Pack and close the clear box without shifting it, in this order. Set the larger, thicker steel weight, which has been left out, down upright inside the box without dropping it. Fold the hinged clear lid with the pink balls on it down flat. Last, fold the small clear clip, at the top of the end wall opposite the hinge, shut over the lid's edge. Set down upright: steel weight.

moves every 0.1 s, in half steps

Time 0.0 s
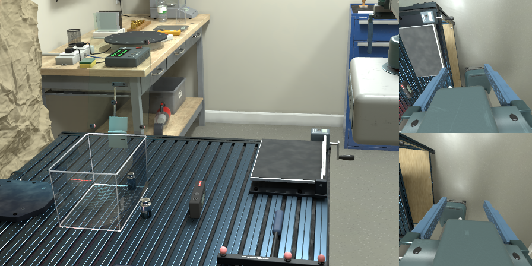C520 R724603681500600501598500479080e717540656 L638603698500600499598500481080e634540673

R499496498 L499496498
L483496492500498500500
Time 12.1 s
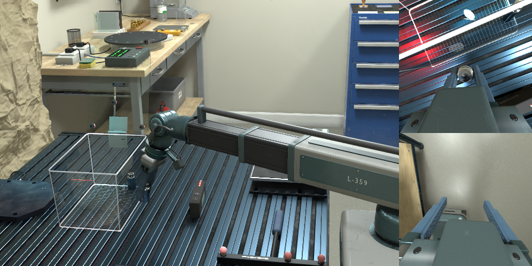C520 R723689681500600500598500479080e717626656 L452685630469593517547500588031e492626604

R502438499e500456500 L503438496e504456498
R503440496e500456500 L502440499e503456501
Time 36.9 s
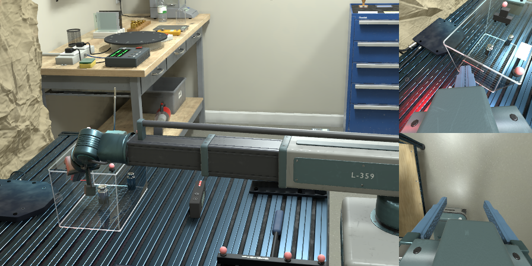C520 R723682681500600500598500479080e718619656 L411659605465563569589499545000e458619556

L502494499
hold
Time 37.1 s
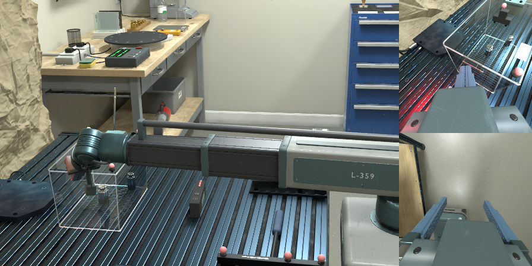C520 R723682681500600500598500479080e718619656 L411659605465563570589499545000e458619556

hold
hold
L498490472504494503512
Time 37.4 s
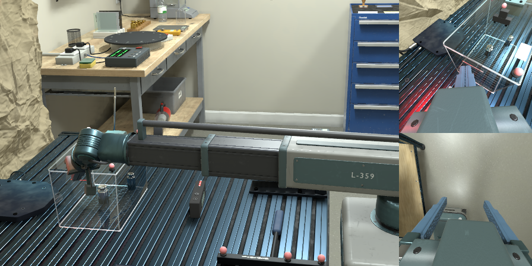C520 R723682681500600500598500479080e717619656 L411659604465563570589499545000e458619556

L496484444506490504530
L507476426510488506500
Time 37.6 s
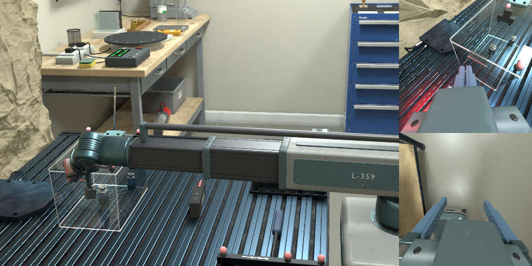C520 R723682681500600500598500479080e717619656 L411657597461560570587500549010e459619551

L520472422511488508540
L541468423513490509532
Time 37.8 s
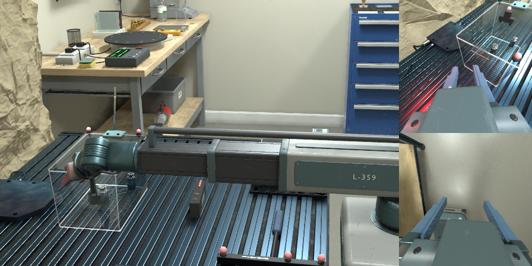C520 R723682681500600500598500479080e718619656 L413655589456556570585500553039e464619543

L554468428513490509531
L561468438512492507500
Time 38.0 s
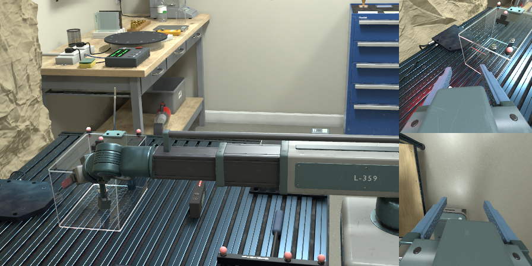C520 R723682681500600501598500479080e718619656 L420652582452551571583500556062e473619536

L564472448511494508513
L557476457510496506500
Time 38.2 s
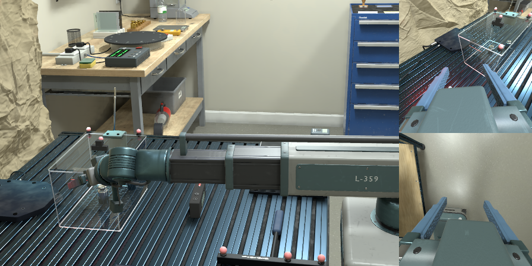C520 R723682681500600501598500479080e718619656 L426649577449547572582501558073e481619531

L554478465509496505507
L546480471507498506500
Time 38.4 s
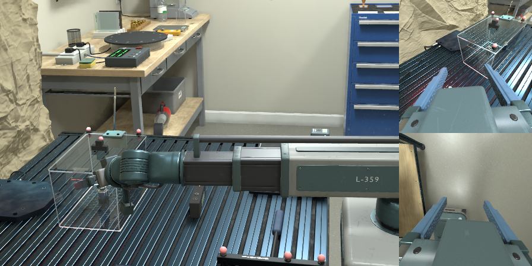C520 R723682681500600501598500479080e718619656 L432647573447544573581500559080e488619527

L540482477506498504500
L522490485
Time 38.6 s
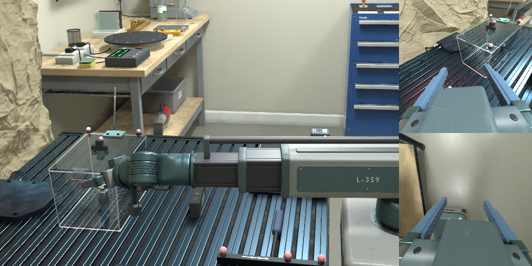C520 R723682681500600501598500479080e717619656 L435646571446542573581500559080e493619525

hold
hold
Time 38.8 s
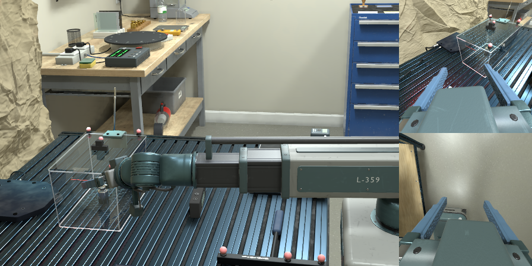C520 R723682681500600501598500479080e717619656 L435646571446542573581500559080e494619524

hold
hold
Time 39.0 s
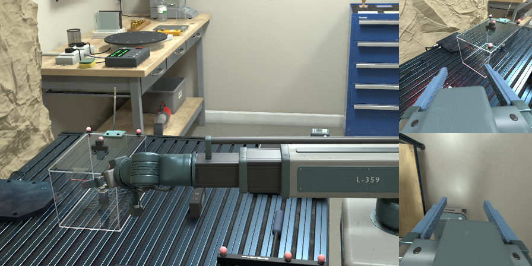C520 R723682681500600501598500479080e717619656 L435646571446542573581500559080e494619524

hold
hold
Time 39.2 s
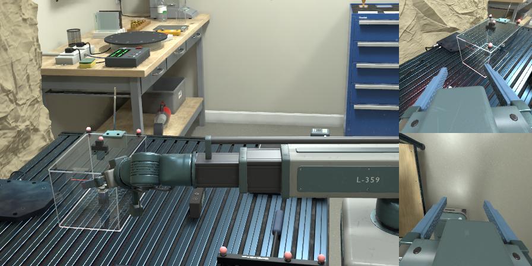C520 R723682681500600501598500479080e718619656 L435646571446542573581500559080e494619524

hold
hold
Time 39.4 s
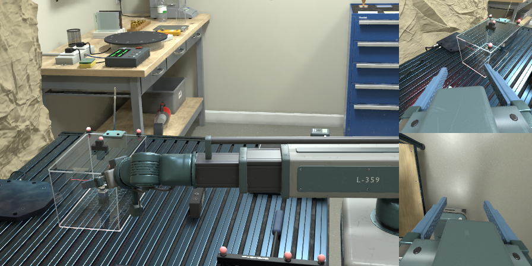C520 R723682681500600501598500479080e718619656 L435646571446542573581500559080e494619524

hold
hold
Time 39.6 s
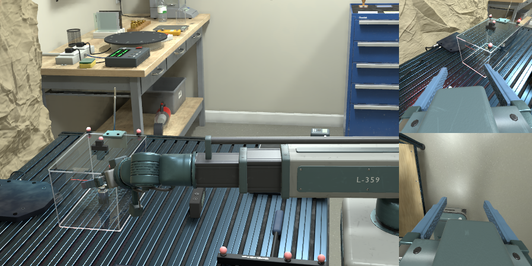C520 R723682681500600501598500479080e718619656 L435646571446542573581500559080e494619524

done
